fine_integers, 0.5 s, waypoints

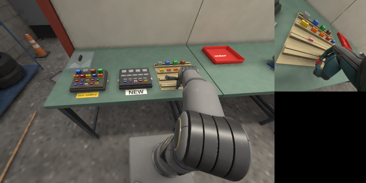R 413 -132 30, 0 0 -100, 83 -56 0, 5, tips 14 26 91, 16 50 91, 5 37 55. Base. Camera 14 152 505, 62 -5 -78, -8 -100 0
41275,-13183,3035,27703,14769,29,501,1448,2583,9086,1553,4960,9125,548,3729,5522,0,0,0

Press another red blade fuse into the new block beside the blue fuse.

39116,-12601,3035,23915,20419,-38,0,1476,2960,8950,1608,4601,8960,546,3730,5512,9,13,3
